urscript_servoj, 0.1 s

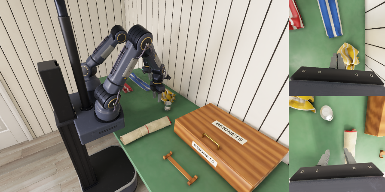R joints -10 29 -3 113 -27 44 29, 413 -169 181, 0 0 -100, 0 -100 0, 47. L joints -36 57 -47 86 25 41 62, 574 152 162, 18 0 -98, 94 -28 18, 2. Torso joints 593. Base. Camera -136 -897 794, 44 71 -55, 85 -53 -1
servoj([-0.1798, 0.5108, -0.0448, 1.9787, -0.4756, 0.7595, 0.5068]) # right
rq_move(145) # right
servoj([-0.6277, 0.9909, -0.8220, 1.5068, 0.4448, 0.7205, 1.0782]) # left
rq_move(251) # left
set_torso([0.593])
set_base([0.000, 0.000, 0.0000])

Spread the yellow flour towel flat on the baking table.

servoj([-0.6430, 0.9906, -0.8572, 1.5177, 0.4835, 0.7393, 1.1920]) # left
rq_move(250) # left
